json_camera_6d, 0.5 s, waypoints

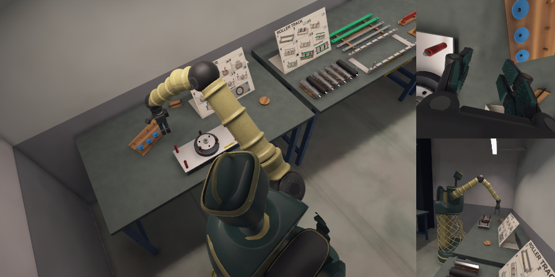R -252 -63 1615, 11 55 83, -39 -74 55, 54. Base. Camera 2289, -11 -55 -83
{"arm": {"position": [-0.252, -0.063, 1.615], "rotation": [-0.914, 0.384, -0.128, -0.389, -0.743, 0.545], "gripper": 0.054}, "base": [0.000, 0.000, 0.000]}

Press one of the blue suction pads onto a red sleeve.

{"arm": {"position": [-0.300, -0.105, 1.715], "rotation": [-0.752, 0.591, -0.294, -0.651, -0.593, 0.474], "gripper": 0.054}, "base": [0.000, 0.000, 0.000]}
